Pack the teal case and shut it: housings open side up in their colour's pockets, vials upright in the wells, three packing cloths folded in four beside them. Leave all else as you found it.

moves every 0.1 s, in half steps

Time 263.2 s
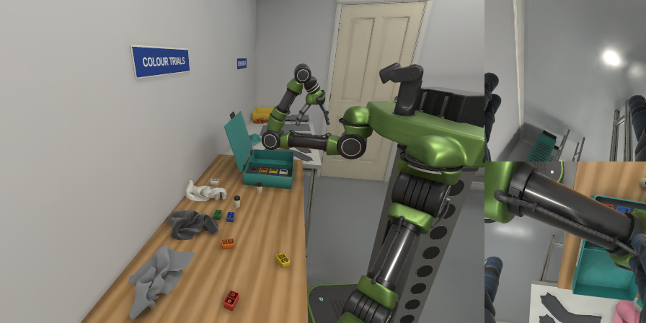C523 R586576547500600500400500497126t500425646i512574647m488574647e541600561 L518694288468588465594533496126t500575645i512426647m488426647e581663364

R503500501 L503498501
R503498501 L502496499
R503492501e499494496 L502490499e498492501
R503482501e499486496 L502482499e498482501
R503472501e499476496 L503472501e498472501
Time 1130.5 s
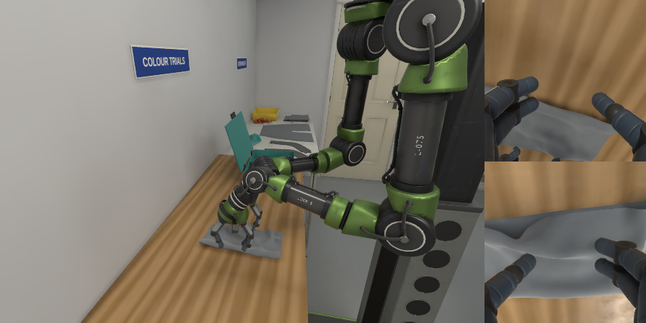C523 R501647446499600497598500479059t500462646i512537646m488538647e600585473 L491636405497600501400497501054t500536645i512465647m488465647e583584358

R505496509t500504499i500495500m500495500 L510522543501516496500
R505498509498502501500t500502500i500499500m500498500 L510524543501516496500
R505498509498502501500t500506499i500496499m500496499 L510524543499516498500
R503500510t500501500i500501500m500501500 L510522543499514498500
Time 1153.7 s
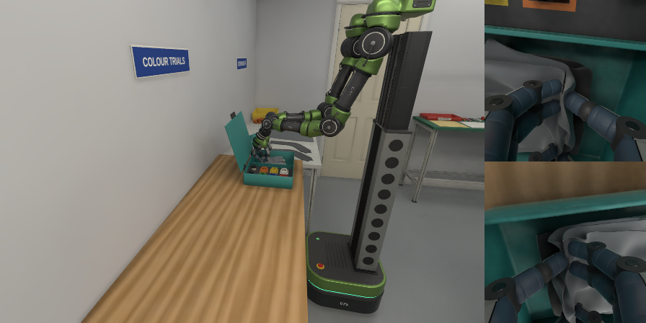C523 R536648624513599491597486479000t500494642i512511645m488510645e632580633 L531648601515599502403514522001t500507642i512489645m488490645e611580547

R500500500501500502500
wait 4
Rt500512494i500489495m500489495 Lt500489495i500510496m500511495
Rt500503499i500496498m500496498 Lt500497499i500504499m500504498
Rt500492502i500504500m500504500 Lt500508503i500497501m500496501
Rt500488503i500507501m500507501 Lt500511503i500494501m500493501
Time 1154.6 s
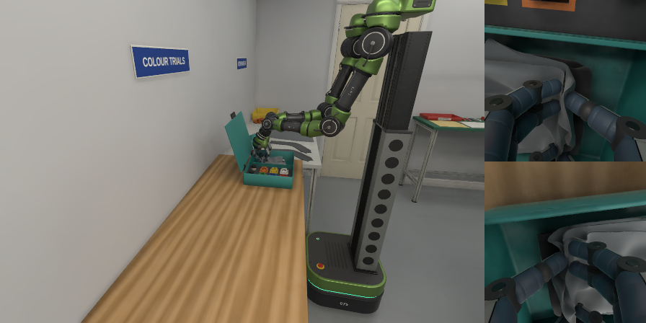C523 R536648624512599492597486479002t500492643i512511645m488510645e632580633 L531648601515599502403514522002t500508643i512488645m488489645e611580547

Rt500487503i500507501m500508502 Lt500512503i500493501m500492501
Rt500492502 Li500495501
Rt500497501i500502501m500502501 Lt500503501i500498501m500498501
hold
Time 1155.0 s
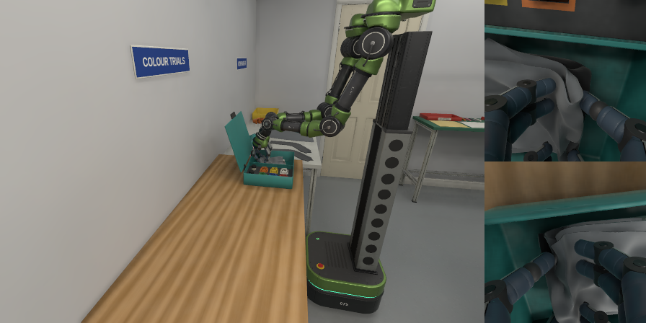C523 R536648624512599492597486479020t500481646i512518647m488518647e632580633 L531648601515599502403514522020t500519646i512482647m488482647e611580547

Rt500501500 Lt500499500
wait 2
R500496500501500504500 L497498499501500504500
R497496499502500508500 L496496499502500508500
R492494501504500513500 L492494501504500513500
R490494501504500518500 L490492503505500517500
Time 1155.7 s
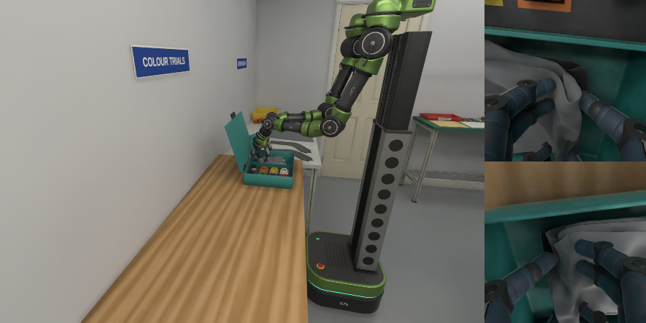C523 R535648624509599493597490478019t500481646i512518647m488517647e633581633 L530648601511599503403510522019t500519646i512482647m488482647e612580546

R490490503504500518500 L490490503504500518500
R494484502503500516500 L494486502503500516500
R498470501 L498470501
R500456500 L500454500
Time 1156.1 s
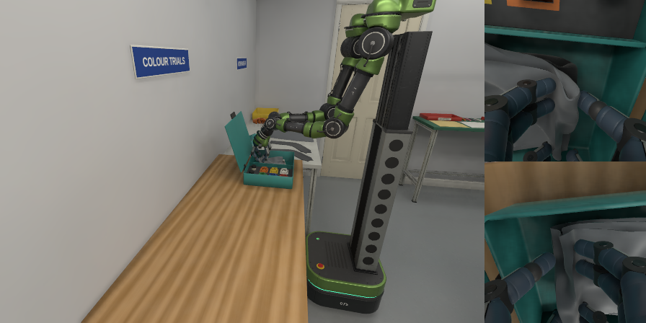C523 R534645625500600495598499478019t500481646i512518647m488517647e637582633 L528645602502600505402501522019t500519646i512482647m488482647e615581545

R501444497 L502444499
R504440499 L504440499
R508442498 L508444498
R512448498 L511448496
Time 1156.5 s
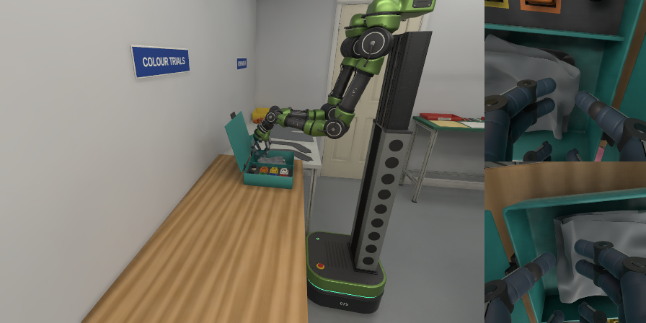C523 R534636625499600495598500478019t500481646i512518647m488517647e638582634 L529636602501600505402500522019t500519646i512482647m488482647e615581544

R520454496 L520454496
R525456494 L526456496
R533458492 L534458493
R539458490 L539460492
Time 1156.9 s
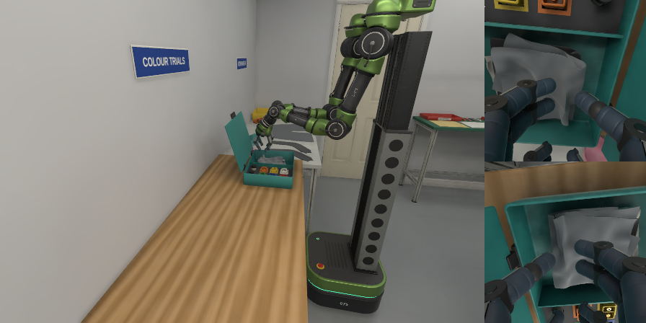C523 R537629624499600495598500478019t500481646i512518647m488517647e640583634 L531629601501600505402500522019t500519646i512482647m488482647e618582543

R547462489 L547462489
R551464490 L551462488
R557466488500500500500 L556466486
R559470487 L558470486
